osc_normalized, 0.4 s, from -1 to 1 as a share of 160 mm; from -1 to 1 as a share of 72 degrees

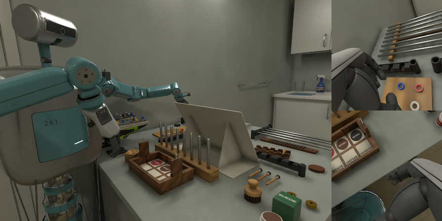R 413 -6 235, -72 23 -66, 69 19 -70, 96, tips 15 -12 123, 21 106 124, 4 106 125. L 208 834 134, 18 6 -98, 31 -95 0, 18, tips 17 -24 106, 17 -70 107, 6 -43 74. Base. Camera 908 -324 416, -60 78 -18, 80 60 -4

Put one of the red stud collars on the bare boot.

[0.000, 0.000, 0.000, 0.000, 0.000, 0.000, -1.00, 0.000, 0.000, 0.000, 0.000, 0.000, 0.000, 0.000, 0.000, 0.000, 0.109, 0.162, -0.432, 0.038, -0.101, 0.070, 0.63, 0.000, 0.000, 0.000, 0.000, 0.000, 0.000, 0.000, 0.000, 0.000, 0.000, 0.000, 0.000]
